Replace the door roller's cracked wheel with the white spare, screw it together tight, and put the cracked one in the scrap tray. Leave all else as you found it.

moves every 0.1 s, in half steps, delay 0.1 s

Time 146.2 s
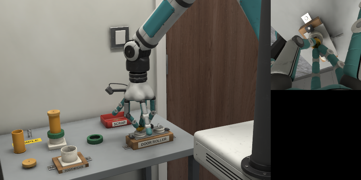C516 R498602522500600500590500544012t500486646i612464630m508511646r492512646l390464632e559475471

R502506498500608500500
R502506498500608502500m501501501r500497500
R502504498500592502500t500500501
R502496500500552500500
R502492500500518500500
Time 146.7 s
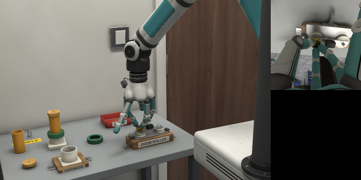C516 R498602521500600500590500457011t500486647i612464630m508511647r492511647l390464632e559475471

R502492500r500499499
Rm500500499
Rr500501500
Rr500502500
R502498498500488500500l496499496
R502498498500448500500
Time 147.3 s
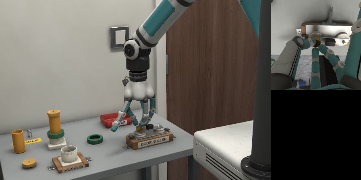C516 R498601522500600500589500454011t500486647i612464630m508511646r492510646l390464632e559474470

R502498500500414500500
R504498500500402500500
R504498500500398500500
R502498500500398500500
R502498500498398500500
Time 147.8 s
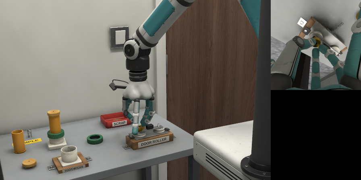C516 R498601522500600500596500527012t500486647i612464630m508512646r492511646l389464631e559474470

R502500498498398500500
R502500498500398500500
R502498498500400500500
R504496500500400502500
R504498500500398502500
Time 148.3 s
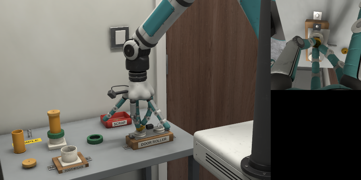C516 R498601521501600500532500595012t500486647i612464630m508512646r492511646l389464631e559474470

R502498500500398500500
R502498500500398500500
R502498498500398500500
R502498498500398500500
R502498500500400500500
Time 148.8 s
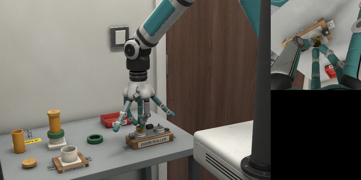C516 R498601522500600500440500580012t500486647i612464630m508512646r492511646l389464631e559474470

R504498500500400500500
R504498498500398500500
R502502498500414500500
R502512500500454500500
R502516500500504500500
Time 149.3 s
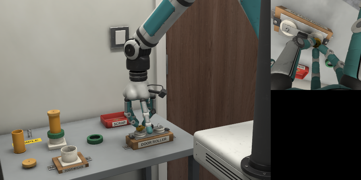C516 R498601521500600500400500500012t500486647i612464630m508512646r492511646l389464631e559474470

R504510498500556500500t500500499r500501501
R504510498500590500500r499501502
R504510498500602500500r499502502
R504510498498604498500r498502503
R504510496498604500500m498500501r498503503
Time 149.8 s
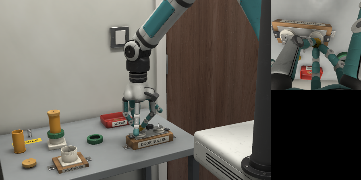C516 R498602522499600501413499548011t500485646i612464630m509511646r493510645l389464631e559475471

R504510496500604500500r497503503
R504510496498604500500r497504503
R506510497498604500500t500500501r496505504
R506510497498604500500
R506510495498604500500m499502500r496506504
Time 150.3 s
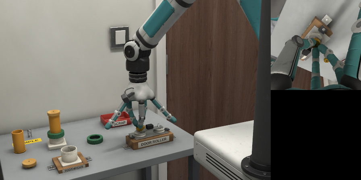C516 R497602522500600501491499600009t500486646i612464630m508510647r493509645l389464631e559475471

R504510496498606500500
R504510496498606500500r495506504
R504510496498604500500m500500499r493505504
R504510496498604500500t500499500
R506510495498604500500m499499499r491504505
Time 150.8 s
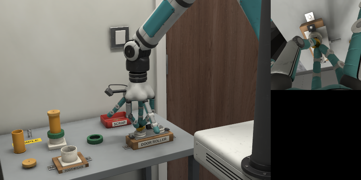C516 R498602522500600500577500563011t500487647i612464630m509512647r496512645l389464631e559475471

R504510496500604500500t500498500r490504505
R503510494500604500500r489505506
R503510494500604500500r488505506
R503510494498586500500r487506506
R502510496498546500500t500500501r485506507
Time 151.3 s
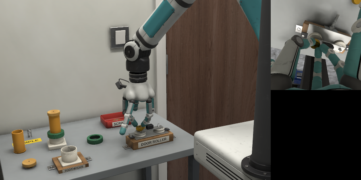C516 R498602522500600501596500472013t500485646i612464630m511512647r499512645l389464631e558475471

Rr484507507
Rr483507507
Rr482507507
R501504494t500497500m499502499r479510507
R501494494t500492500m501505499r476514507
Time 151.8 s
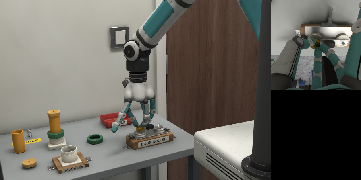C516 R498602522501600500589499454012t500486647i612464630m511512647r497511645l389464631e558475471

R502488496500482502500t500489499m504507500r474517505
R502490498500444502500t500492499m504507500r489510500
R504494500500414500500t500497500r505499497
R504498500500404500500r512495496
R504498498500404500500m501501500
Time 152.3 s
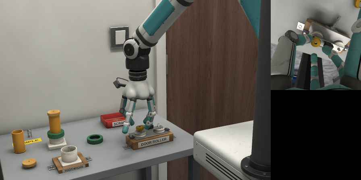C516 R498600522500600500600500500038t500475647i612464630m514520646r478524649l388464631e559474470

R504498498500404500500
R502498500500402502500
R502498500500402502500r501499500
R502498500500402500500
R502500498500402500500
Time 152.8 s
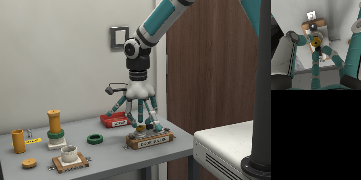C516 R498600522500600500560500580033t500476647i612464630m514520646r485520647l388464630e560474470

R502500498500404500500
R504498500500404500500
R504498500500402500500
R502498500500402500500
R502498500500402500500
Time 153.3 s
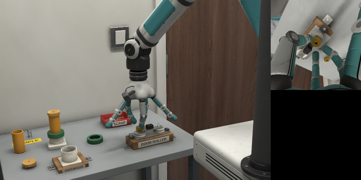C516 R498600522500600500471500596033t500476647i612464630m514520646r485520647l388464630e559474470

R502498498500404500500
R502498498500404500500
R502498500500402500500
R502502500500422500500
R504512498500460500500
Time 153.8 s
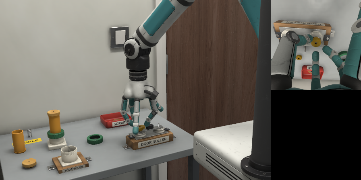C516 R498600522500600500406500535033t500476647i612464630m514520646r485520647l388464630e559474470

R504518498
R502516500
R502510500
hold
R504500498
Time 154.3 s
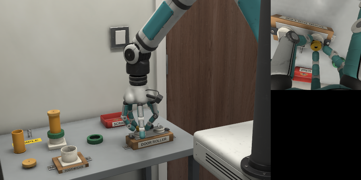C516 R498604522500600500403500525033t500476647i612464630m514520646r485520647l388464630e558475472

hold
hold
Rt500504500m499498500r502498500l499499499
Rt500506500m497495500r504495500
Rm495492500r504494500
Rt500506500m497496500
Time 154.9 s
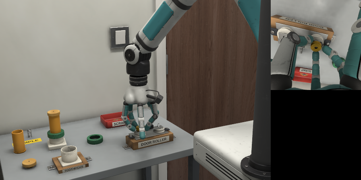C516 R498604521500600500403500526028t500479647i612464630m514519646r487518647l388464630e558475472

Rm499500500r501499500
Rt500510494i500499500m495494495r506493495l501500501
Rt500519487i497501502m489486489r511485489l504501503
Rt500520486i494502505m488483488r512483488l507502506
R502498500500510500500t500517489i494502505m490486491r511486490l506502505
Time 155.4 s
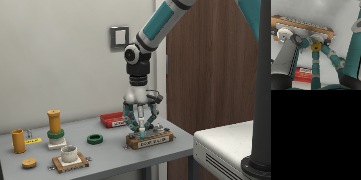C516 R498605521500600500403500526020t500483646i611464631m511516646r489515647l389464631e558476472

R502496500500528500500i494502505l506502505
R502496500500542500500i494502505l506502505
R502496500500548500500i494502504l506502504
R502496498500550500500i494502504m488488491r507485491l506502504
R502498498500550500500
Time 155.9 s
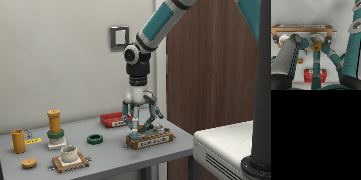C516 R498605522500600500414500552020t500483646i602467639m513514646r492516646l398467639e557476472

R502498498500548500500i495502503m486489491r506484491l505502503
R502496500500548500500t500519488m485487489r507482489
R502496500500548502500t500522485i496501502m483486487r508480487l504501502
R502498500502548502500t500524484i497501502m482484486r509478486l503501502
R502496500502550500500i497501502l503501502
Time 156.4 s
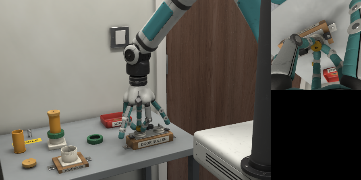C516 R498605521500600500447500585019t500484646i595469643m513513646r492516646l405469643e557476472

R502496500500550500500t501524483m482485486r508477486l503501501
R500498500500540500500t501524483i499500500m481485486r507477486l501500500
R500496500500520500500
Rt501524483m480486486r505476486l502501501
Rt501524483i498501500
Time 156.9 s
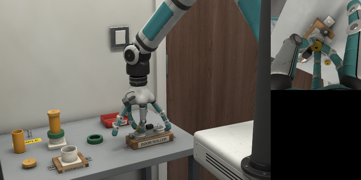C516 R498605521501600500480500598019t500484646i592470644m514513646r494517646l408470644e557476472

hold
R502496500500498502500t501514492i499500500m490491493r504487493l501500500
R502496500500490502500t500501499i502499500m499499499r500499499l499499499
R500496500500484500500t500499500m500501500r500501500l498499499
R502498500500484500500m500501500r499501500
R502498498500486500500t500500499m500501500
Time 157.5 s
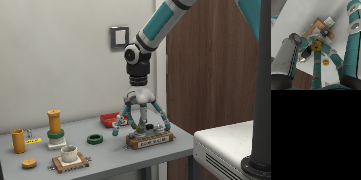C516 R498605522500600500473500596022t500481646i592470644m514513646r493518646l410470644e557476472

R502496498500490500500r499501500
R502486500500494500500t500497500m502503500r498503500
R504466500t500497500
R506458517500496500500t500497500
R506468558500490500500t500498500i509497494m500502500r497500500l490497494
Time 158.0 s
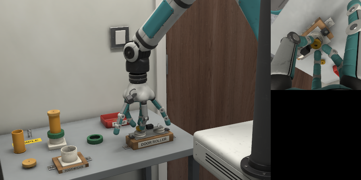C516 R498601522500600500465501594028t500478646i592470644m516516646r491520646l408470644e559475471

R508490594500482500500i511497493m499502500r496500500l487496492
R509516610500478500500i512496492m498502500l487496492
R511534607500480500500t500499501i512496491r497500501l488496491
R510544593502482500500i510497492l491497493
R507544570502486502500i507498494
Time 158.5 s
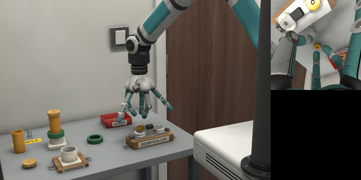C516 R499601546500600499451501587032t500476646i605466636m515519646r487520646l394465635e556481483

R506540538502492502500i504499496l497499497
R503528514
Rl498499498
R502500498l496499496
Rm500501501l496499497
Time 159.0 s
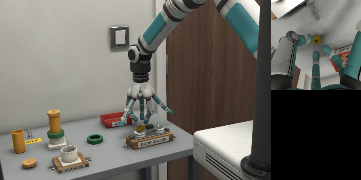C516 R500610556500600500445500584033t500476647i612464630m514519646r486520647l390464632e552488491

hold
R502504498l499500499
R500518498
R500530498
R502530498
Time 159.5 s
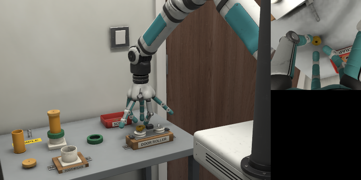C516 R500612556500600500445500584033t500476647i612464629m515520647r486520647l387463629e552489492

R502520498
hold
R502500500
hold
hold
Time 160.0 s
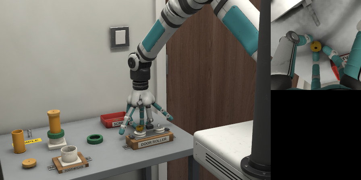C516 R500618556500600500445500584033t500476647i612464629m515520647r486520647l387463629e550491493

Rt500504500m498497500r502497500
Rt500506500m496495500r504494500
Rt500506500r503495500
Rt500506499m496495499r503495499
Rt500502499m499498499r501498499
Rt500505497i499500501m497496497r503495497l502500502
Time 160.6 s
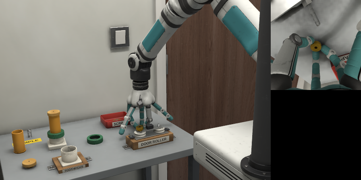C516 R500618556500600500445500584023t500481647i612464629m511516647r488516647l387463629e550491493

Rt500509495i496501503m495493495r506493495l506502505
Rt500512494i494502505m494492495r507491495
R504488498t500511494i494502505l506502505
R504466498i494502505l506502505
R507442491i494502505r506492495l506502505
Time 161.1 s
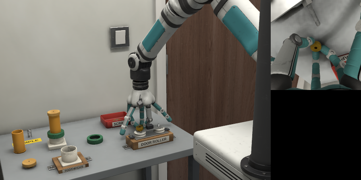C516 R500617556500600500445500584020t500482646i607465633m510515646r489515647l393465634e551491493

R515422474500496500500i494502504l506502504
R529418449500494500500i494502504l506502504
R544432423500492500500i494502504m495492496l506502504
R553456410498490500500i493502504l507502504
R551480412498490500500i493502504
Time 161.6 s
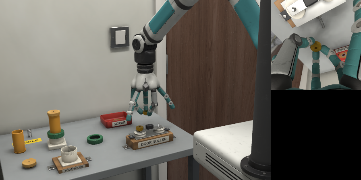C516 R506599545500600501442499581020t500482646i599468640m510515646r489515647l402468641e560478480

R541502429500492498500i493502504
R526520457i495502503l503501501
R512522483498498500500
R506512495i498501501l503501501
hold
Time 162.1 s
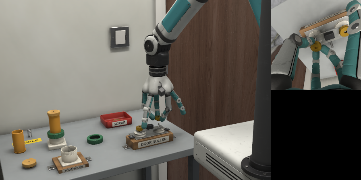C516 R514600529500600500437500578020t500482646i590471645m511515647r489515647l409470644e567472471

hold
R502508498
R502518498
R502514500
hold
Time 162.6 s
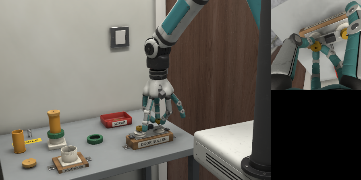C516 R514602529500600500437500578020t500483646i589471645m511515647r489515647l410471645e566473472

hold
hold
R504502498
R504504498500508500500
R502502500500542500500
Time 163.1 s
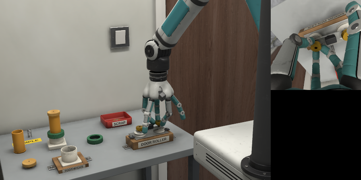C516 R515603529500600500437500578020t500483646i589471645m511515647r489515647l410471645e565473472

R502500500500578500500
R502498498500594500500
R502498498500596500500
R502498498500596500500
R502498500500590500500
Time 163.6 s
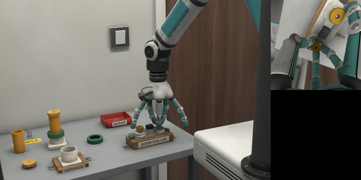C516 R515604529500600500509500600020t500483646i589471645m511515647r490515647l410471645e565473473

R504498500500556500500
R504498500500520500500
hold
hold
Rt500508496m495494496r503493496
R502496498t500503499m498498499r501498499
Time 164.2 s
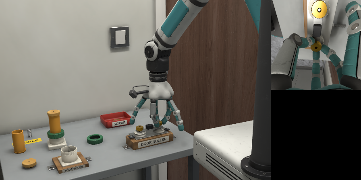C516 R515604529500600500542500591021t500482646i589471645m511515647r490515646l410471645e565473473

Rt500499500m500501500r500501500
R502494498r500501500
R502482500m501501500
R502472500t500499500r499500500
R504478500t500497500m502502500r498502500
Rt500496500i510497495m502503500l490497495
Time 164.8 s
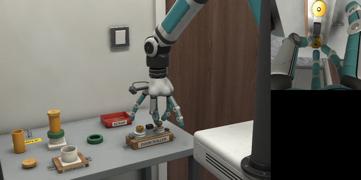C516 R515600529500600500542500591024t500480647i589471645m513516647r489517647l410471645e566472471

Ri513496492r498502500l487496492
Ri516495490l487496492
R502498498500494500500t500502500i516494487m498498500r501498500l484495488
R502498498500458500500t500505500m496495500r503495500
R502498500500422502500
